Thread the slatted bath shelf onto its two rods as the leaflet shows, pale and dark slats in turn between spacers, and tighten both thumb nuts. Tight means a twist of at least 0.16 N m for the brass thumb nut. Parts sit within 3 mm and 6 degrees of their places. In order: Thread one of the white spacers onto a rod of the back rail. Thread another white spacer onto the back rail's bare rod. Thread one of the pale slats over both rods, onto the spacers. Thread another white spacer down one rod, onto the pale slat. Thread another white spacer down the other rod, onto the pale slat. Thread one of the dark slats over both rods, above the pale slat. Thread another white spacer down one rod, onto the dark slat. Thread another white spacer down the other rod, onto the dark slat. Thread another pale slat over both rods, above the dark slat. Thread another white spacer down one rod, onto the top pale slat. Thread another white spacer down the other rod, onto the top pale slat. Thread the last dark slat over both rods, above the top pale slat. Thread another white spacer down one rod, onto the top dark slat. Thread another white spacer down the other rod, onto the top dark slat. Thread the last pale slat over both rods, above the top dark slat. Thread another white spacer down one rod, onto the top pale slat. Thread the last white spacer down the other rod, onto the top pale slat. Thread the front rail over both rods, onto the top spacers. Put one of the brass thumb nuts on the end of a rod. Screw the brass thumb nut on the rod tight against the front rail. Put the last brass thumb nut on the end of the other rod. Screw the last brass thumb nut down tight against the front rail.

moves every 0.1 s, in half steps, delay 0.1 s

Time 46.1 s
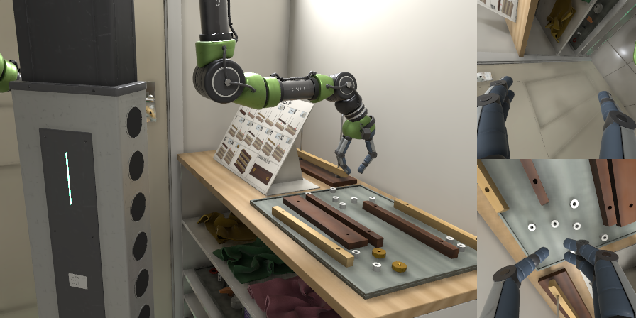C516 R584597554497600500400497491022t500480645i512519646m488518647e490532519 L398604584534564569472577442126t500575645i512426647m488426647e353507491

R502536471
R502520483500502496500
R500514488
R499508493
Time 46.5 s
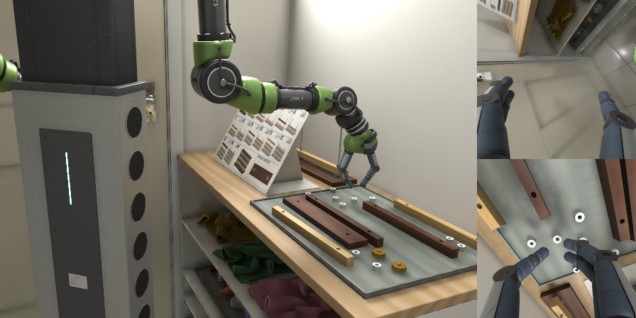C516 R585604549500600500400500493022t500480645i512519646m488518647e488532518 L398604584534564569472577442126t500575645i512426647m488426647e353507491

R500504496
hold
hold
hold
hold
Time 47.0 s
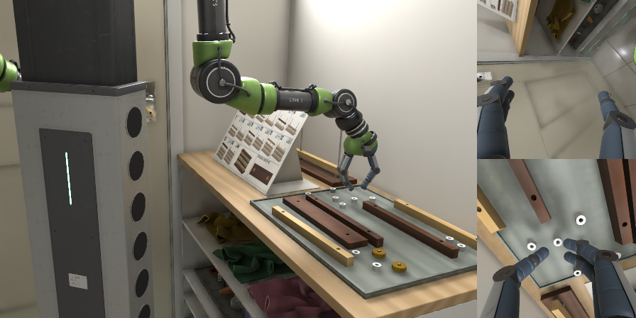C516 R585605548500600500400500493022t500480645i512519646m488518647e487532518 L398604584534564569472577442126t500575645i512426647m488426647e353507491

hold
hold
hold
R499500502
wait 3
R499520502
R499540502
R499550502
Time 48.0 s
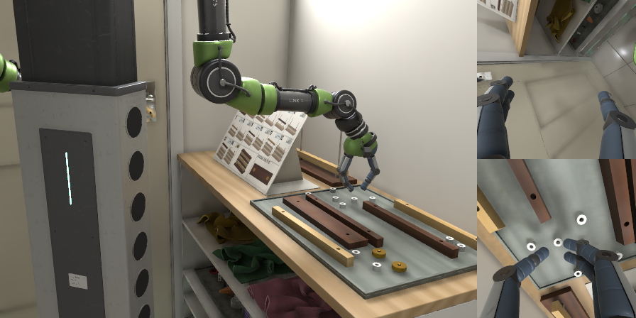C516 R585607548500600500400500493022t500480645i512519646m488518647e488532518 L398604584534564569472577442126t500575645i512426647m488426647e353507491

R499546502t500504500i500496500m500495500
R500532500t500505500i500495500
R498518499t500505500i500495500m500494500
Rt500505500i500495500m500494500
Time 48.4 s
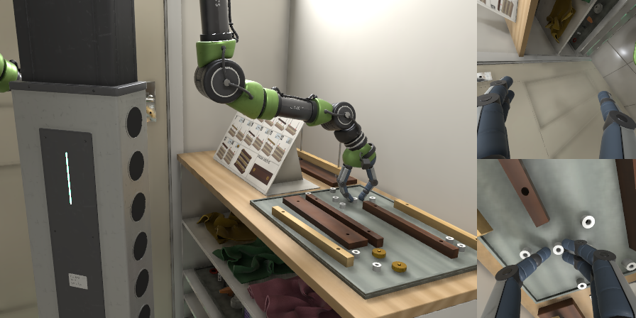C516 R585614548500600500400500493015t500483645i512516647m488515647e490532519 L398604584534564569472577442126t500575645i512426647m488426647e353507491

Rt500505500i500495500m500494500
Rt500505500i500495500m500494500
Rt500502499i500499499m500498499
Rt500505497i500497498m500496497
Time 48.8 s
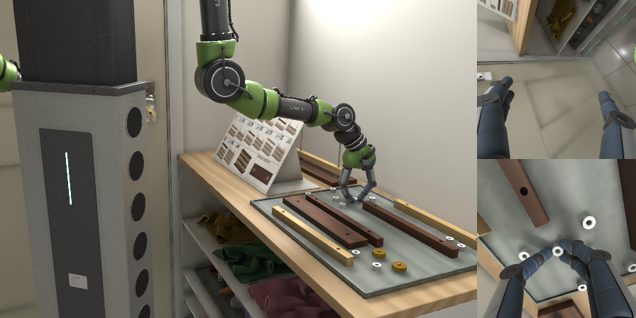C516 R585614548500600500400500493008t500486646i512512647m488511648e490532519 L398604584534564569472577442126t500575645i512426647m488426647e353507491

R500496500t500508496i500494497m500494497
R500468504t500508496m500494497
R500436513t500507497i500493497m500495498
R499408531500498500500
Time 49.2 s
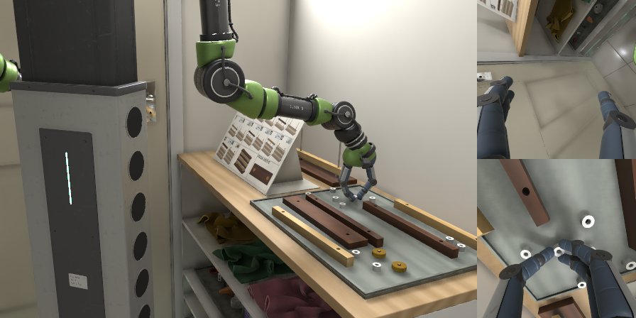C516 R585612549500600500400500493004t500489644i512512646m488509646e490532519 L398604584534564569472577442126t500575645i512426647m488426647e353507491

R498394549500494500500
R498390565500492500500
R497394576499492502500
R498398583499490502500
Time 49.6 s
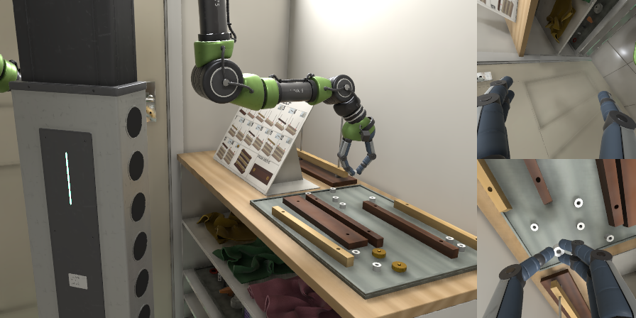C516 R585594557501600500401501490005t500489644i512512646m488509646e489532519 L398604584534564569472577442126t500575645i512426647m488426647e353507491

R498400588499490502500
R498398583500490500500
R498394579502492501500
R497392576502492501500
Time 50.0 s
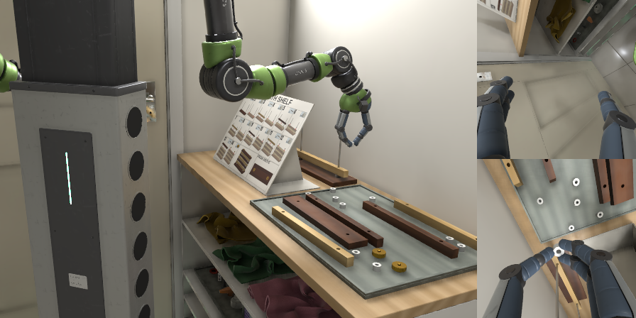C516 R584577571501600499401501484005t500488644i512512646m488509646e494531522 L398604584534564569472577442126t500575645i512426647m488426647e353507491

R495394579502490501500
R492406585499488502500
R492422589499488502500
R490444581500488500500
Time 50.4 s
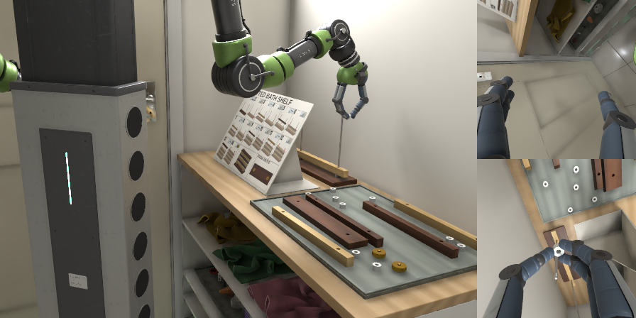C516 R584560585500600500402500478005t500488644i512512646m488509646e501530529 L398604584534564569472577442126t500575645i512426647m488426647e353507491

R491464566502490501500
R491480545
R495488529502496501500
hold
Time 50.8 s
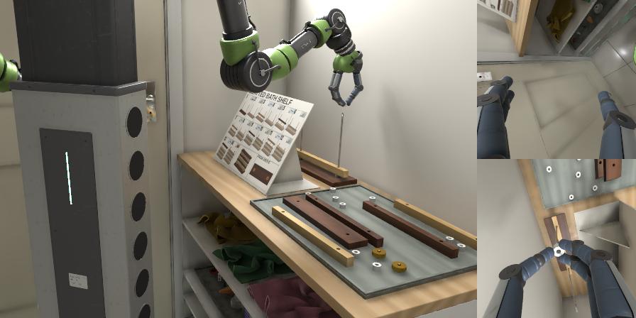C516 R583554596500600500404500473005t500488644i512512646m488509646e506528536 L398604584534564569472577442126t500575645i512426647m488426647e353507491

hold
R499498502
hold
hold
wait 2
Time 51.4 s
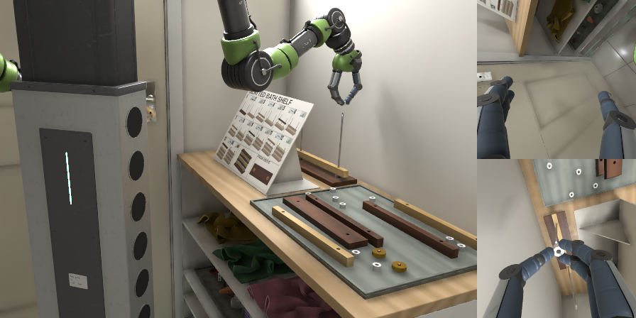C516 R582554598500600500404500473005t500488644i512512646m488509646e507527537 L398604584534564569472577442126t500575645i512426647m488426647e353507491

hold
hold
R497498496
Rt500505498i500492497
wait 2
R503512499
R504526500
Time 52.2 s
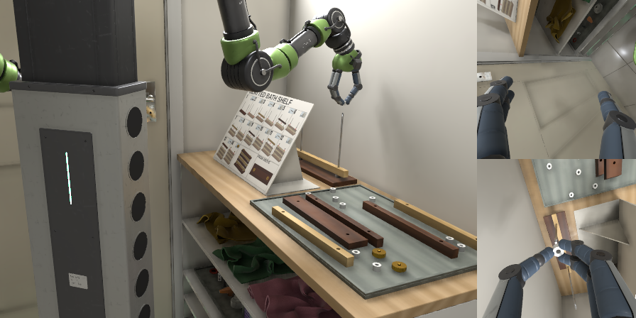C516 R582554597500600500404500473005t500488644i512512646m488509646e506527537 L398604584534564569472577442126t500575645i512426647m488426647e353507491

R504532500
R502532501
R500530500502500501500
R499532497506500501500
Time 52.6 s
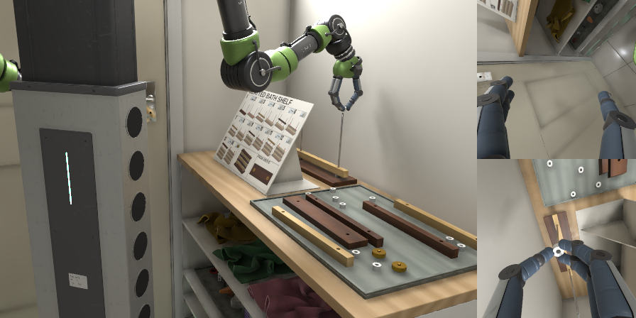C516 R583559598500600500404500473005t500488644i512512646m488509646e506528536 L398604584534564569472577442126t500575645i512426647m488426647e353507491

R500540496515500506500
R501548494526500512500
R502554492533500518500
R503558490538500518500
